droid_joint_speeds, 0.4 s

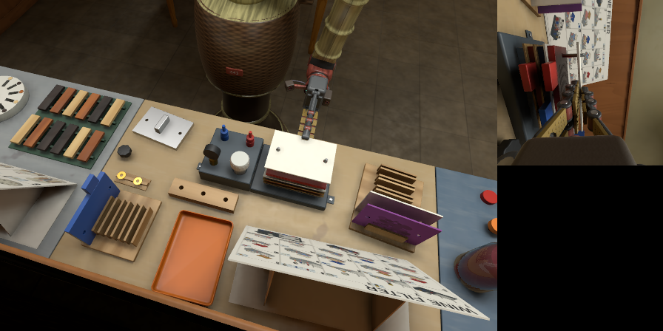R joints -59 32 58 96 61 -92 -84, 482 278 126, 100 -4 -4, 4 0 100, 3. Torso joints 279. Base. Camera 983 227 785, -49 -10 -87, -23 97 2

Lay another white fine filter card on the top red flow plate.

[0.01, 0.05, 0.02, -0.05, 0.00, -0.12, 0.01, 1.00, 0.000, 0.000, 0.000, 0.000]
